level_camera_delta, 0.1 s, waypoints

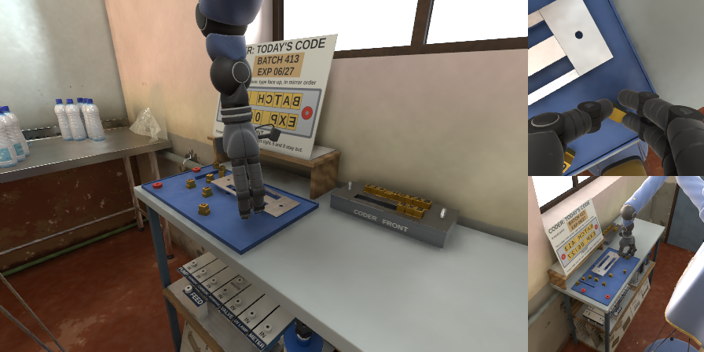R -37 264 508, 9 99 -6, 23 -8 -97, 7, tips 0 -15 175, 15 11 176, -15 18 178. Base. Camera 320, -1 36 93, 100 2 0

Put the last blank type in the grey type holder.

R510470500499522502493t500506498i500499499m500493498 B500500500
